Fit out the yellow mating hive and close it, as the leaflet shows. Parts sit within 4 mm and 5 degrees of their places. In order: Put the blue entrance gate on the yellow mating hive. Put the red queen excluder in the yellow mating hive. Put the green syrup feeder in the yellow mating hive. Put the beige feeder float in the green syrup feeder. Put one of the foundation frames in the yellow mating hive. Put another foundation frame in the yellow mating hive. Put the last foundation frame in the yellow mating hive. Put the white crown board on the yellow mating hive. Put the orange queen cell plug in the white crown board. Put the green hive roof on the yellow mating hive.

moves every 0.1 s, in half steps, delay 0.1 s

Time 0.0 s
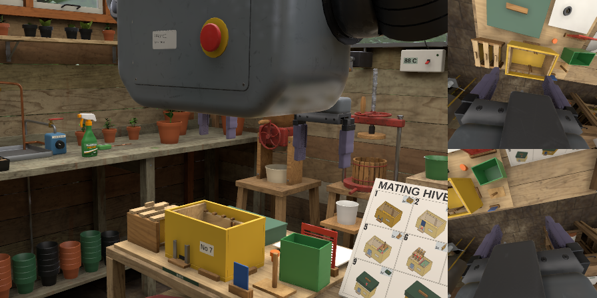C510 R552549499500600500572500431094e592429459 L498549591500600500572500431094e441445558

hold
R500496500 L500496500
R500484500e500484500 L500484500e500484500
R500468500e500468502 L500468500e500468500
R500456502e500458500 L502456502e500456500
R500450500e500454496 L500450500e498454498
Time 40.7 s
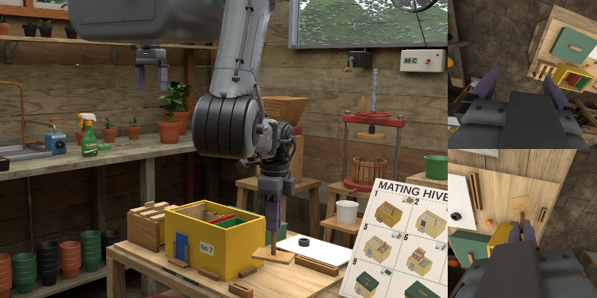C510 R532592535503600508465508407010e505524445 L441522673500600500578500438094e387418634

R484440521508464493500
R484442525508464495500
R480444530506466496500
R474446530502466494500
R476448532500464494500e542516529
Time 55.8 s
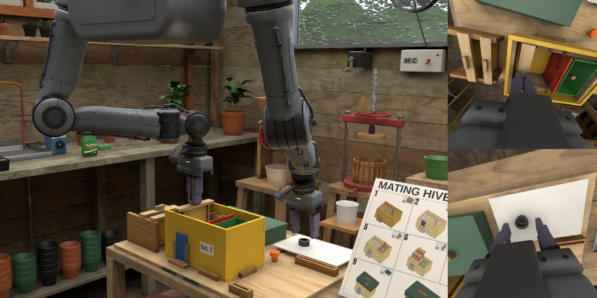C510 R562620596509599510572500430054e535531510 L483599587500600501572501431007e399533555

L500524500
L500512500
hold
hold
L498502500500500500513
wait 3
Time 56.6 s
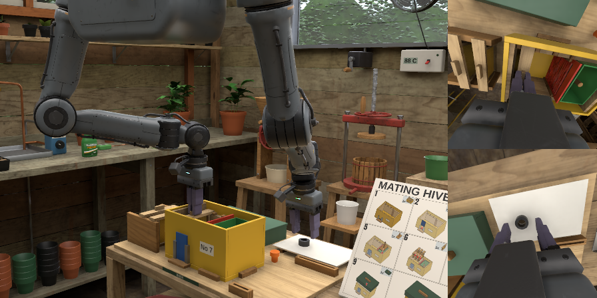C510 R562620596509599510572500430054e535531510 L483603587500600501572500431007e399533556

hold
hold
L500488500
L500464500
L489454511
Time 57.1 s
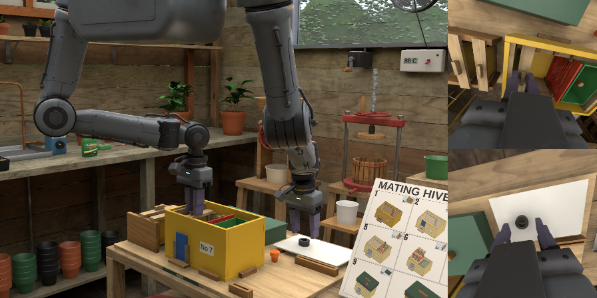C510 R562620596509599510572500430054e535531510 L483601587500600501572500431020e399533555

L468462528
L445476544498500500508
L428490559
L419504566
L417516568
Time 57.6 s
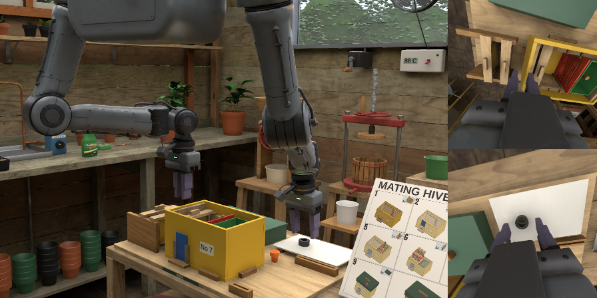C510 R562620596509599510572500430054e535531510 L469594599501600500572499431028e399530542

L430526557500502500500
L451534540
L474528522500500500500
L489512509
L498502502
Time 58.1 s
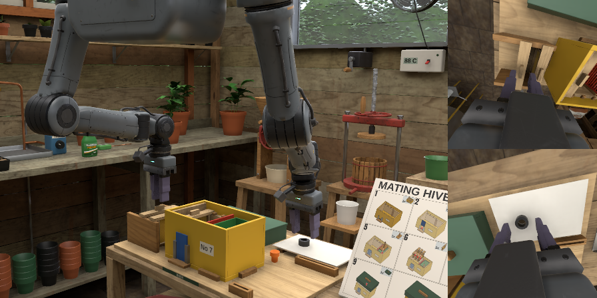C510 R562620596509599510572500430054e535531510 L455601610501600499572499430028e405530537

hold
hold
hold
L500512500
L500522500500500502500
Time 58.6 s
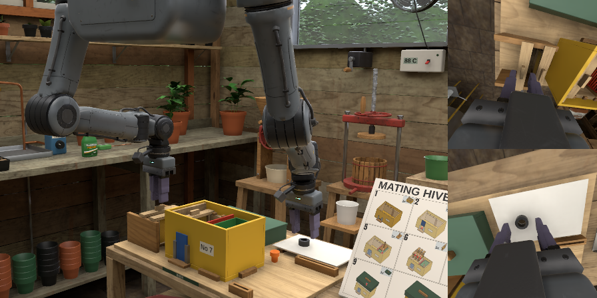C510 R562620596509599510572500430054e535531510 L455601610501600499572499430028e404530538

L500524500
L500520500500500500472
L500514498
L500510500
hold
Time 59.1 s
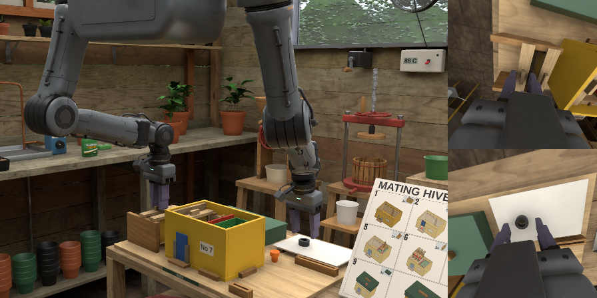C510 R562620596509599510572500430054e535531510 L455607610500600499572499430015e403531540

hold
hold
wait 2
L500472500
L500440500
L502416500
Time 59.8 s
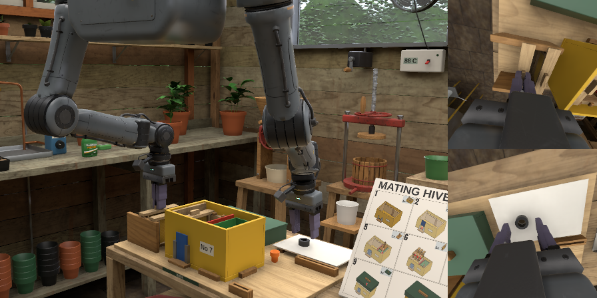C510 R562620596509599510572500430054e535531510 L455603610500600499572499430007e404530538

L502404498
L506402496504498498500
L515404489506500496500
L532412476509500491500e497490480
L550426464511500489500
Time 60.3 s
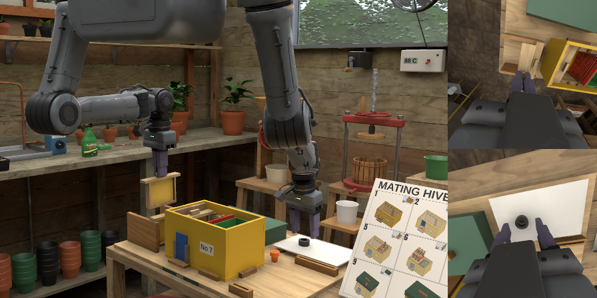C510 R562620596509599510572500430054e535531510 L458576608503600503572500430007e406528531

L563446451509500491500
L572468443506500494500
R500500500 L576492436498500500500
L577510432492500505500
L573530432489500509500
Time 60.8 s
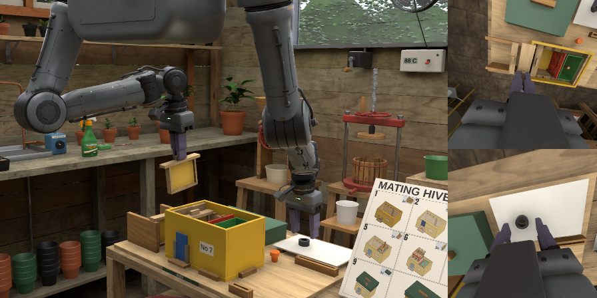C510 R562620596509599510572500430054e535531510 L476567593507599508572501431007e399530544

L564544439487500511500
L549550456489500509500
L530550474
L511540487498500502500
L502526496
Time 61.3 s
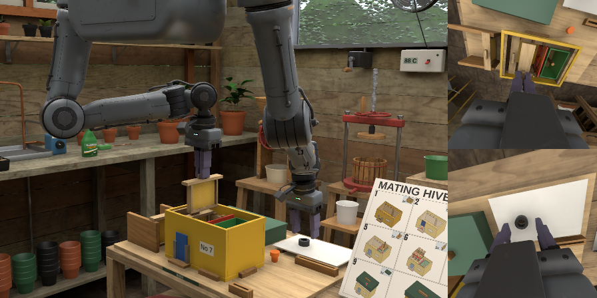C510 R562620596509599510572500430054e535531510 L489579581499600500572501431007e406533550

hold
hold
L500500500
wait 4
L500508502
L500520502498500498500
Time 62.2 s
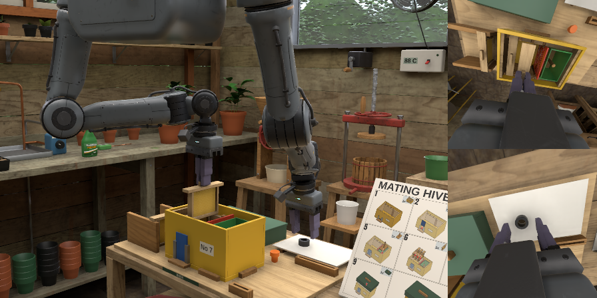C510 R562620596509599510572500430054e535531510 L489581581499600500572501431007e405533551

L500530502
L500538500
L500550500
L498558500
L498560500
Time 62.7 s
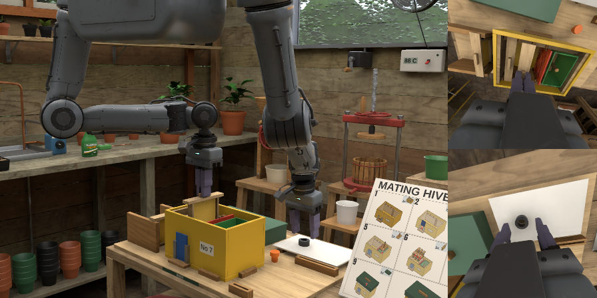C510 R562620596509599510572500430054e535531510 L489592581500600499572500431007e404534554

L500556500
L500542500
L500524500
L500510500
hold
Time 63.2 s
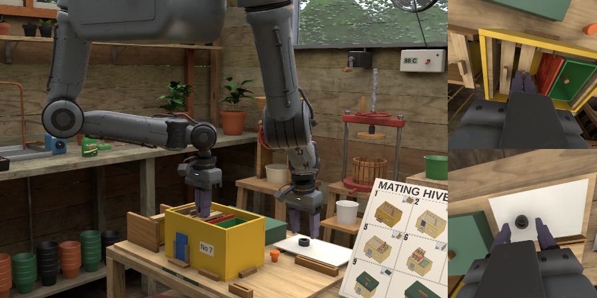C510 R562620596509599510572500430054e535531510 L489603581500600499572499431007e403534558

hold
L500502500500500500513
hold
hold
hold
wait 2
